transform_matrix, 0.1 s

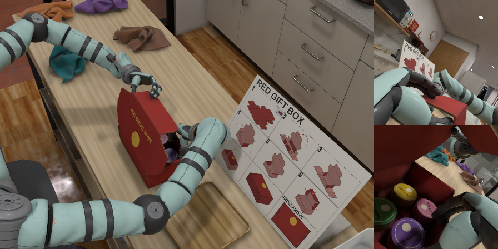R 561 -49 913, -23 15 -96, 5 99 14, 53, tips 13 6 105, 18 72 106, 3 73 105. L 518 76 1043, -51 -86 -2, -84 50 -23, 38, tips 12 -17 104, 18 -66 105, 6 -70 105. Base. Camera 180 -770 1897, 34 59 -74, 87 -50 0
right matrix: -0.971 0.053 -0.233 0.561 0.019 0.989 0.146 -0.049 0.238 0.138 -0.961 0.913; gripper: 0.053; thumb: 0.013 0.006 0.105; index: 0.018 0.072 0.106; middle: 0.003 0.073 0.105
left matrix: -0.206 -0.835 -0.510 0.518 0.099 0.501 -0.860 0.076 0.974 -0.227 -0.020 1.043; gripper: 0.038; thumb: 0.012 -0.017 0.104; index: 0.018 -0.066 0.105; middle: 0.006 -0.070 0.105
base: 0.000 0.000 0.000

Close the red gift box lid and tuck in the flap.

right matrix: -0.971 0.054 -0.233 0.561 0.020 0.989 0.146 -0.050 0.239 0.138 -0.961 0.913
left matrix: -0.031 -0.840 -0.541 0.515 -0.062 0.542 -0.838 0.076 0.998 0.008 -0.069 1.036; gripper: 0.044; thumb: 0.013 -0.009 0.104; index: 0.018 -0.066 0.106; middle: 0.004 -0.066 0.105
